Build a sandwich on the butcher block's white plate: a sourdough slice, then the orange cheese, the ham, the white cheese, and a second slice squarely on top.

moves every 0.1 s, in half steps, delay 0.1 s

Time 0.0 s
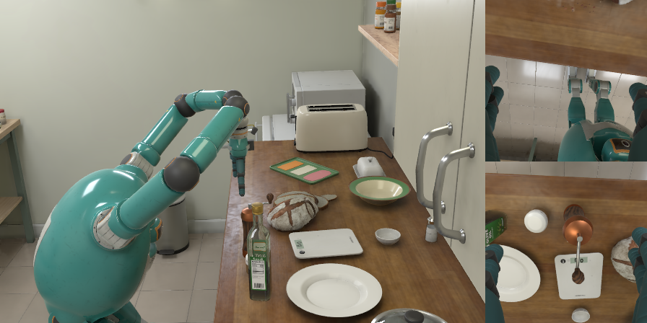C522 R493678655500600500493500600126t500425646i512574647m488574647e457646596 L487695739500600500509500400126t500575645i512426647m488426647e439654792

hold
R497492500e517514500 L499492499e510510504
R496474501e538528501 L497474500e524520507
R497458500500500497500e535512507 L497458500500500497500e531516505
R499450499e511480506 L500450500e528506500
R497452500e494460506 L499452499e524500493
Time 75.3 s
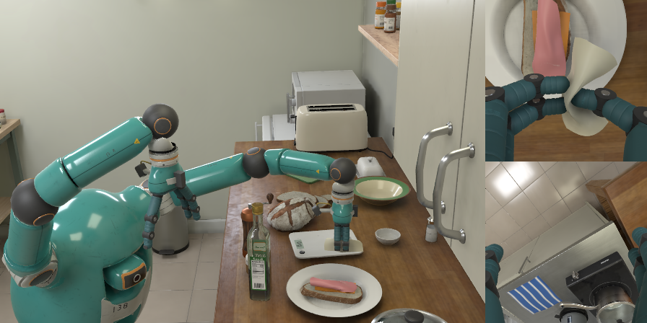C522 R460646521500600500554499584126t500425646i512574647m488574647e395623509 L565713611500600498516502599000t500512629i512495630m488495631e507664658

hold
hold
hold
hold
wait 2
L489504489500500497500
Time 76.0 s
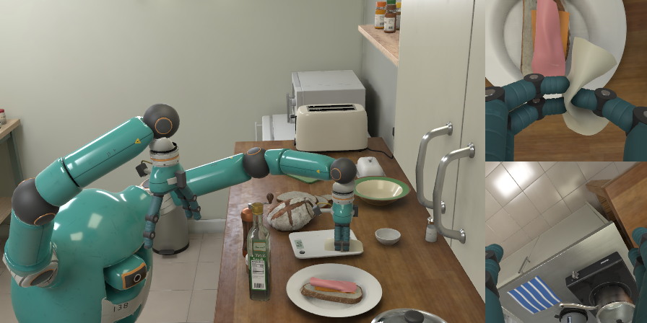C522 R460646521500600500554500584126t500425646i512574647m488574647e395623509 L565713611500600498516502599000t500512629i512495630m488495631e507664658

L479508476500502497500
L469512464500504494500
L461516456500504494500
L467514462500502494500
L477510475
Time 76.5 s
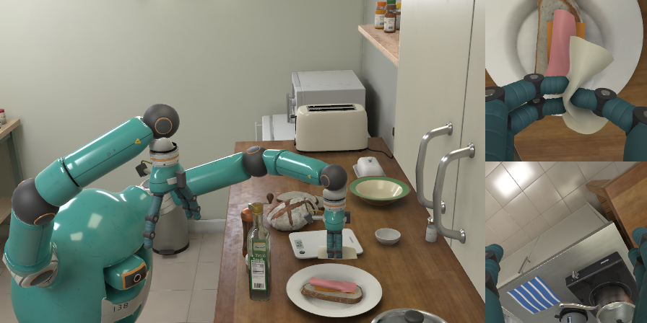C522 R460646521500600500554500584126t500425646i512574647m488574647e395623509 L558716604503600498518501598000t500512629i512495630m488495631e507664660

L490504487500500497500
hold
L500500500
hold
hold
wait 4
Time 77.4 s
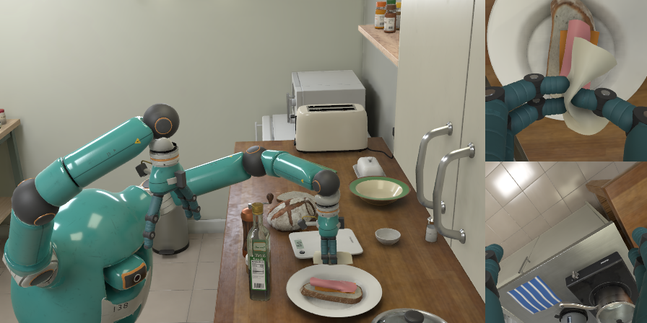C522 R460646521500600500554500584126t500425646i512574647m488574647e395623509 L556717600506600498518501598000t500512629i512495630m488495631e507664660

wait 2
L500516497500500503500
L500536492500500506500
L501556487501500507500
L503564489501500507500
L501556493
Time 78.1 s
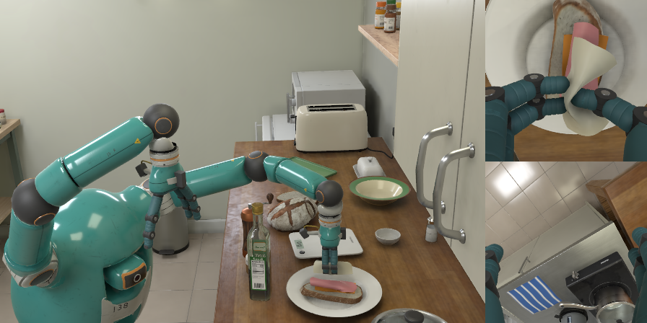C522 R460646521500600500554500584126t500425646i512574647m488574647e395623509 L556726599502600499518501598000t500512629i512495630m488495631e508667658

L500542497
L500532500
L501526504
L501518507
L503514511
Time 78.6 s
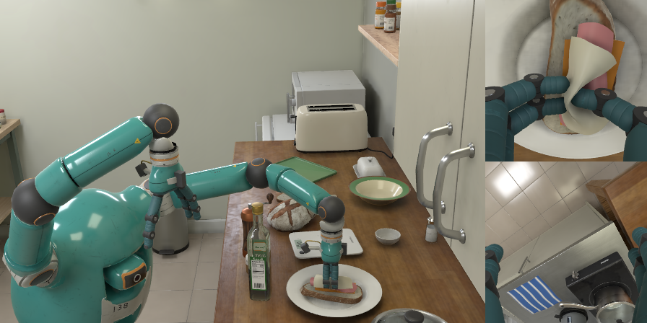C522 R460646521500600500554500584126t500425646i512574647m488574647e395623509 L556736599501600499518501598000t500512629i512495630m488495631e509672656

L503510511
L503508511
L501506507
hold
hold
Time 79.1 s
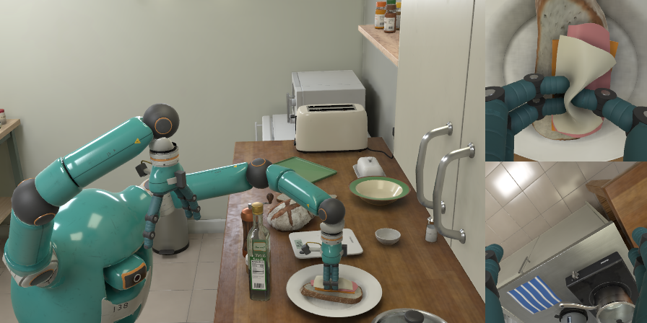C522 R460646521500600500554500584126t500425646i512574647m488574647e395623509 L556738601501600499518501598000t500512629i512495630m488495631e509674658

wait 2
Lt500500499i500499500m500500499
L500500497t500507501i500490501m500490500
L500500494t500515501i500480501m500483500
Lt500517501i500480500m500479500
L500500497t500512501i500484500m500479500
Lm500488500
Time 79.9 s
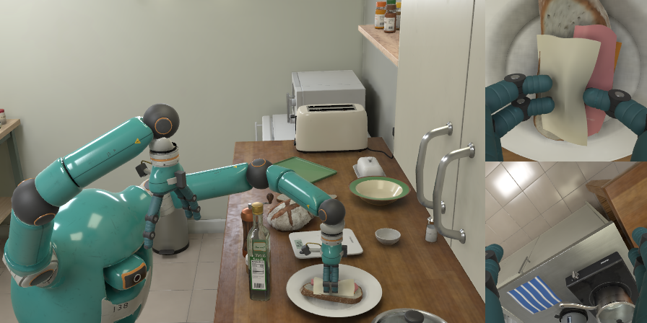C522 R460646521500600500554500584126t500425646i512574647m488574647e395623509 L556738600500600499518501598032t500527630i512477631m488479630e509674658

Lm500495500
hold
Lt500500499
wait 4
L500488503
L501478507
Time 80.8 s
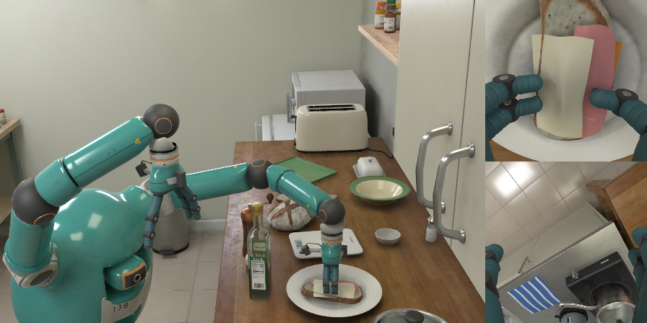C522 R460646521500600500554500584126t500425646i512574647m488574647e395623509 L556738600501600499518501598042t500530629i512471631m488471630e509674658

L504482516
L506494525
L506506525
L503512520
L502514510
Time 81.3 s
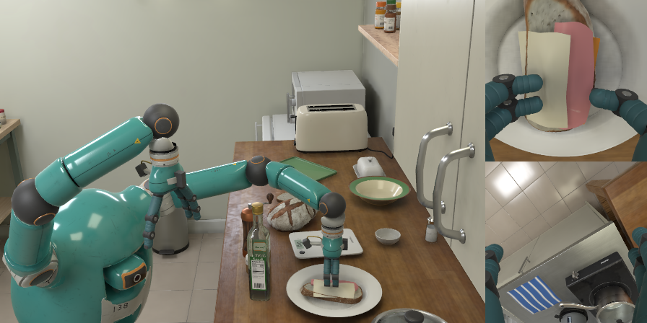C522 R460646521500600500554500584126t500425646i512574647m488574647e395623509 L557735605501600499518501598042t500530629i512471631m488471630e508672661

L501514507
L503510508
L503504511
L503502511
L503502511
